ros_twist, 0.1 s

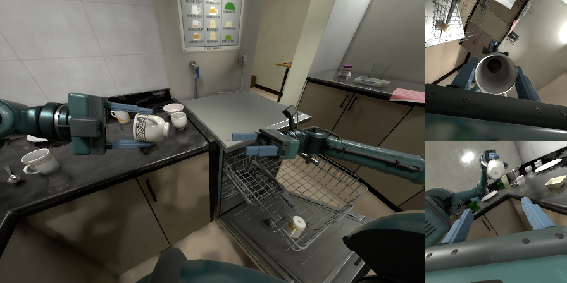R 376 -166 1002, 8 99 10, 96 -6 -27, 86. L 417 59 1058, 12 -95 -29, 37 -23 90, 63. Base. Head -14 37. Camera 114 -21 1225, 78 -19 -60, -24 -97 0

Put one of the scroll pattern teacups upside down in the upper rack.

right_twist: {linear: {x: 0.027, y: 0.159, z: 0.057}, angular: {x: 0.71, y: -0.06, z: -0.06}}
right_gripper: {position: 0.086}
left_twist: {linear: {x: -0.029, y: -0.086, z: 0.007}, angular: {x: -0.43, y: 0.30, z: 0.30}}
left_gripper: {position: 0.057}
cmd_vel: {linear: {x: 0.000, y: 0.000}, angular: {z: 0.00}}
head: {pan: 0.00, tilt: 0.00}
